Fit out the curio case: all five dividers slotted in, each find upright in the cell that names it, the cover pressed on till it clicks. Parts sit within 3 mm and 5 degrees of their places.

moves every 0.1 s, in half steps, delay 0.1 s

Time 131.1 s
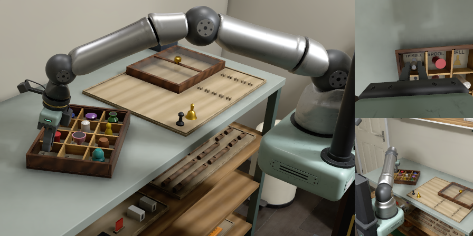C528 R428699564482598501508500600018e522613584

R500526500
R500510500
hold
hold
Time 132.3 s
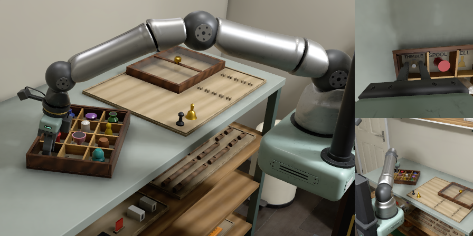C528 R428700564483598502508500600026e521615584

R544434531e529410536
R568458546500500496500
R581482556500500493500
R586492559500498493500
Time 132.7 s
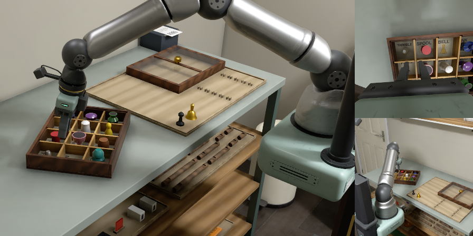C528 R440689573484599502508499600026e528596591

R588498560500500493500
R586500559499500495500
R586500559499500495500
R588500560500500493500
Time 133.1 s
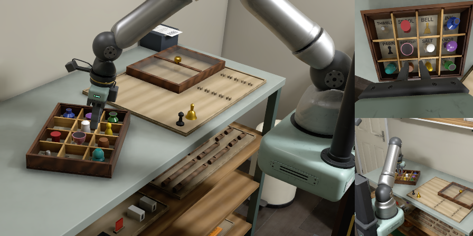C528 R459688586488599501507500600026e538581600

R586500559500500493500
R585500560500500493500
R585500560500500493500
R586500559500500493500
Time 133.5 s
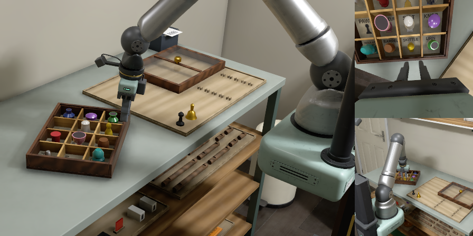C528 R478688599492600501507500600026e549570607

R586500559501500494500
R585500560501500494500
R586500559500500493500
R586502559500498493500
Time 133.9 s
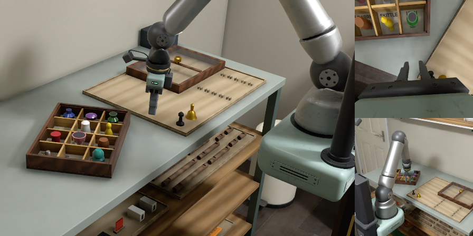C528 R498688612496600501507499600026e559563613

R579504555
R565508546500500496500
R549512534
R532514521
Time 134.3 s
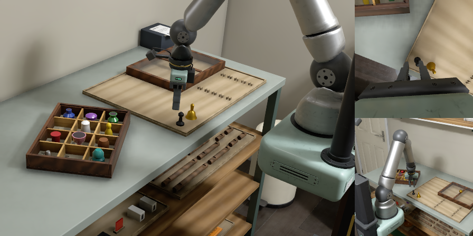C528 R514690623500600501506499600026e568559617

R517510510
R505506503
R499502502
hold
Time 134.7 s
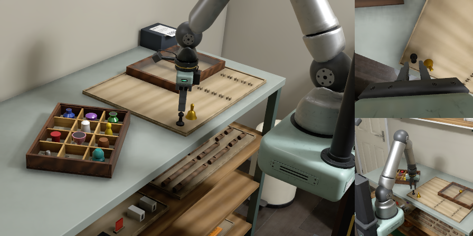C528 R517691625500600501506499600026e569559619

hold
R500514500498502499500
R502530501
R502540501
R501540498498500499500
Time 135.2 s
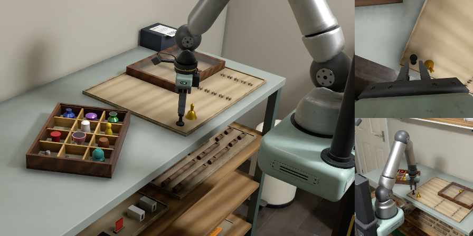C528 R517694625501600500507500600026e566561620

R500532500
R499522502
R500510500
hold
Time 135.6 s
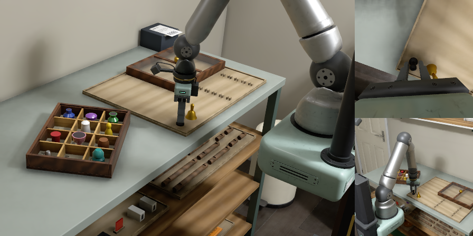C528 R517702625501600499507501600026e561565622

hold
R500500500500500500474
hold
hold
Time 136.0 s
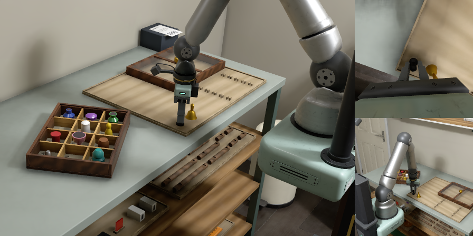C528 R517702625501600499507501600016e561565622

hold
R500498500
R500480500
R498458496
R483438485
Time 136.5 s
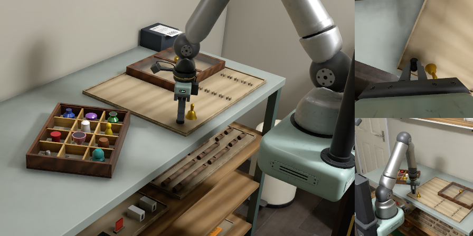C528 R517699625501600499507500600015e562564622

R465430469500498500500
R445444451
R431466440500498500500e479506480
R423486435
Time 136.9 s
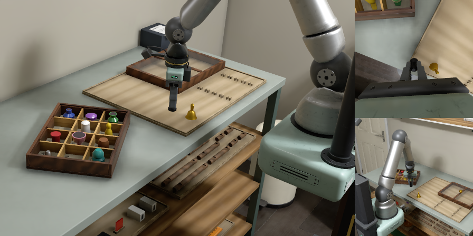C528 R508686617501600500506500600015e567559616

R424496433499498502500
R422500432499496502500
R422500432
R422502432502498501500
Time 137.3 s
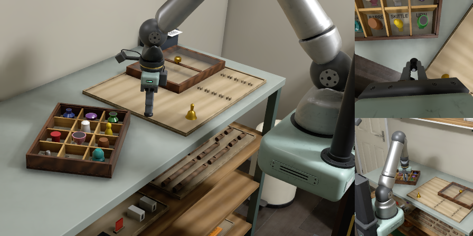C528 R491685602501600499504501600015e557564612

R422500432502496501500
R422500432
R421500434499498502500
R422500432499496502500
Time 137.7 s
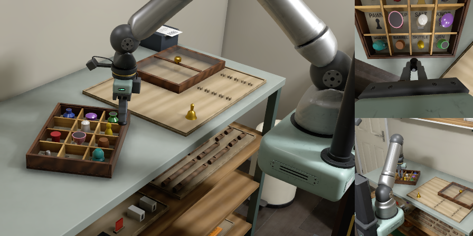C528 R473685587501600500502500600015e546573605

R422502432
R424502433
R424504436501498503500
R435508445
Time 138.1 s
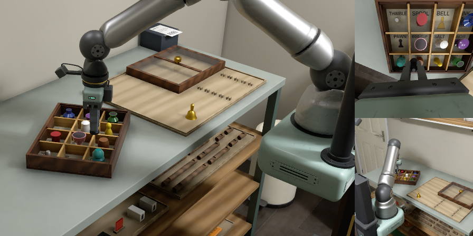C528 R456685572501600500500500600015e535585596

R448514455500498500500
R465516469
R480518483
R492510493
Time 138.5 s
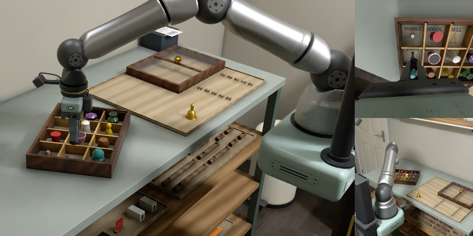C528 R446688564501600500499500600015e527598588

hold
hold
hold
R500518500
R502538501
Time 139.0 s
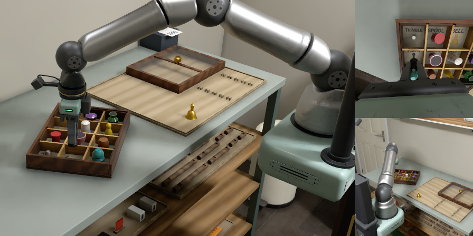C528 R445689563500600500499500600015e526600588

R503550499
R501548498
R500540500
R500524500
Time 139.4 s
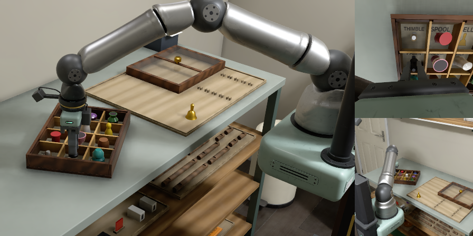C528 R445699563501600500499500600015e525604587

R500510500
hold
hold
hold
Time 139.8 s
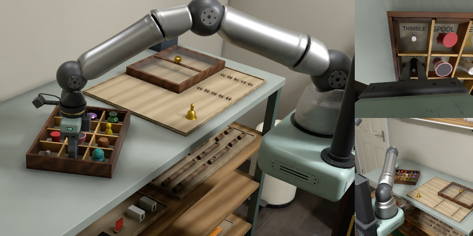C528 R445702563500600500499500600015e524606587

R500500500500500500513
hold
hold
hold
R500490500
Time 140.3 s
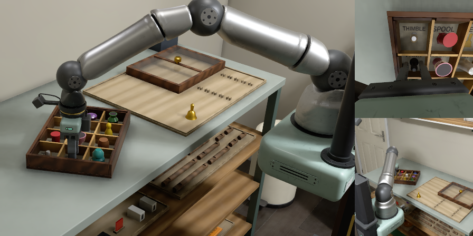C528 R445702563500600500499500600028e524606587

R500470500
R510450511
R530438527
R549446546501502503500e540416543
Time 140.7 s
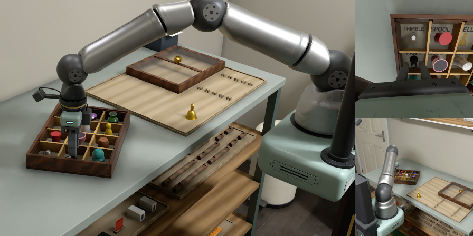C528 R446696564500600500499500600028e526602588

R566468561501504503500
R573488569499506502500
R576496571499506502500
R578500572501504503500
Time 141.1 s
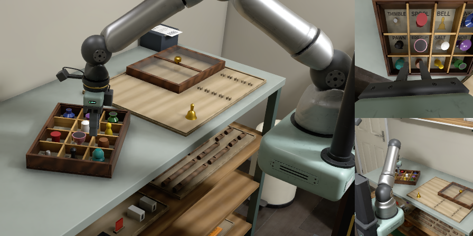C528 R459688576498600500501500600028e536584598

R576500571501504503500
R575500573500506500500
R575500573500506500500
R576500571501506503500
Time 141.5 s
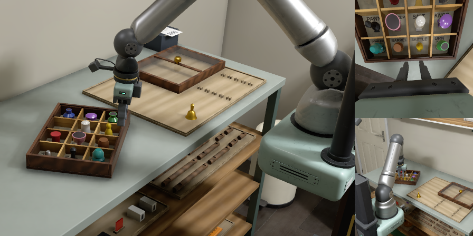C528 R477688592496600500505500600028e547571606

R577500570
R576500571500504500500
R576500571500506500500
R576498571501506503500
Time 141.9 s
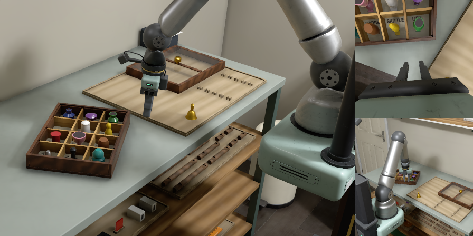C528 R494688608494600501509500600028e558563612

R576498571501506503500
R576500571
R576502571500504500500
R570504566501506503500
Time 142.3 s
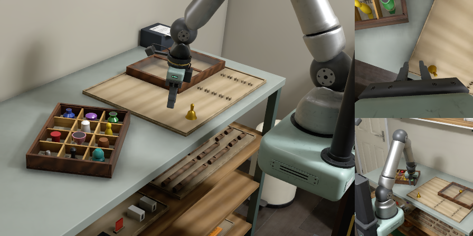C528 R511688624492600501513500599028e570558618

R560508555
R545512541
R527516525
R513512513
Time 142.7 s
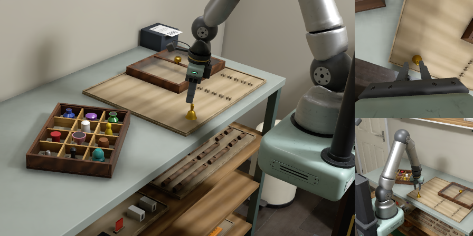C528 R524690636491600501515500599028e577556623

R504506505
hold
hold
hold
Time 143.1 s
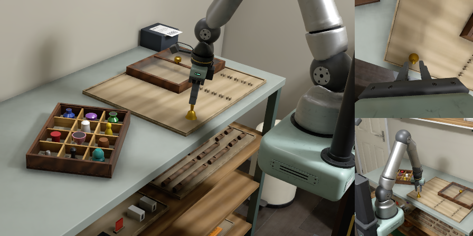C528 R526691638491600502515500599028e577556624

R500518500500502500500
R500534500
R500534500500502500500
R502526501
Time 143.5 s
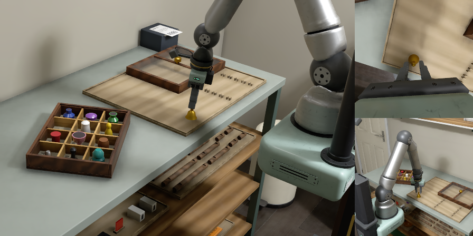C528 R526696638491600501516500599028e574558625

R500514500
hold
R500500500
hold
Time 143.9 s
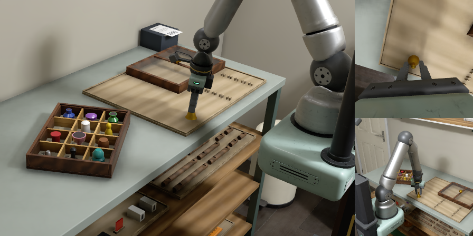C528 R526699638491600502517500599028e571560626

R500500500500500500472
hold
hold
hold
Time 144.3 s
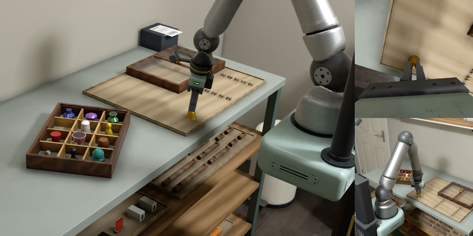C528 R526699638491600502517500599010e571560626

R500496500
R500478500
R496456500
R476436490
R450428479
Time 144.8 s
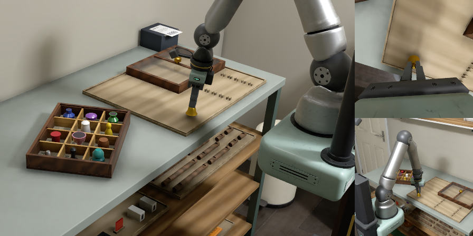C528 R526694638491600502517500599010e575557624

R424446468
R408470463e467514492
R401490459e451526501
R399498458e441530497
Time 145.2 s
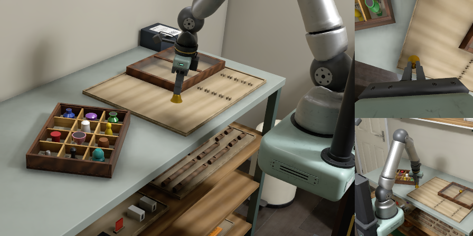C528 R510682632492600502517500599010e574556620

R399500458
R399500458
R399500458
R398500460
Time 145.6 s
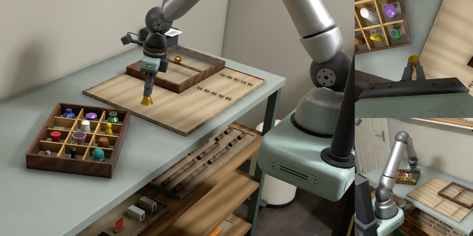C528 R491682624492600502517500599010e561564618

R400500461
R401500459
R399500458
R399500458499498502500
